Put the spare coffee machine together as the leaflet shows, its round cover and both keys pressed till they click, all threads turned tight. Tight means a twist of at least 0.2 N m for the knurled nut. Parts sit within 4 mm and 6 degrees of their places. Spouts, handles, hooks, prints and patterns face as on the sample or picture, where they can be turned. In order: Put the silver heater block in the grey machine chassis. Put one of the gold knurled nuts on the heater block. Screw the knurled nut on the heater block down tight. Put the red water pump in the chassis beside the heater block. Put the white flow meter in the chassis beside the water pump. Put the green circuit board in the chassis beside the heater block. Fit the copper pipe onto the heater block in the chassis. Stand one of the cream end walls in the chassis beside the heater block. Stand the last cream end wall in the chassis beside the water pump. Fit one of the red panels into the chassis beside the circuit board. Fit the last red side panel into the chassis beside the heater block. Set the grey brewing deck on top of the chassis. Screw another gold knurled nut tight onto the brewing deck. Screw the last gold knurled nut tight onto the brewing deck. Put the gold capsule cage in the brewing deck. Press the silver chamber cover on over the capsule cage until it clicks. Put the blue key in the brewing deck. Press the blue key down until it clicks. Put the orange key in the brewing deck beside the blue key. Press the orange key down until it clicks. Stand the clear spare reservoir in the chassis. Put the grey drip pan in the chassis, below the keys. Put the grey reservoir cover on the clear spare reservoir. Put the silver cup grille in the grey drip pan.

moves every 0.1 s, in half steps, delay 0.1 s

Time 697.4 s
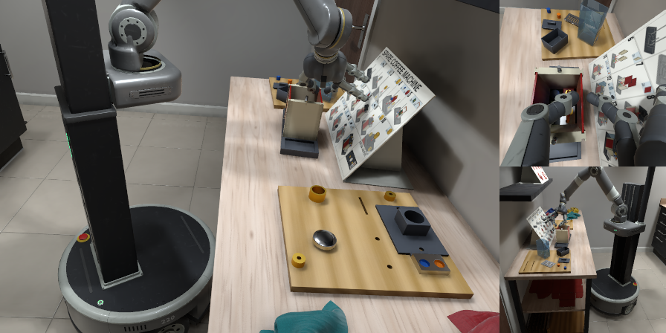C534 R564596502520575563598489481013t500481676i530625657m500517678r470624658e487484503

Rt500499500m500501500
R500492494500502500500t500490500i500503497m500509500
R501482486498506501500t500482500m500518500
R502474459494516502500t500475500m500524500
R504470428490530504500t500472500m500527500
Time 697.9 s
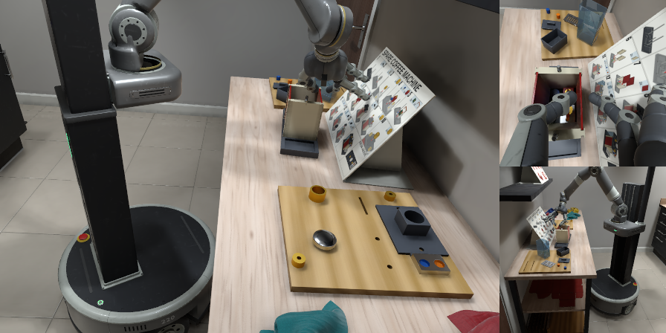C534 R564595500521575562597490479027t500474676i530621660m500524678r470624657e485483503

R504468404490540506500t500478500i500505496m500521500
R504468391488544508500
R508474384487546509500i500503497e491494505
R513480383486546512500
R521492384488546513500t500498500i500499500
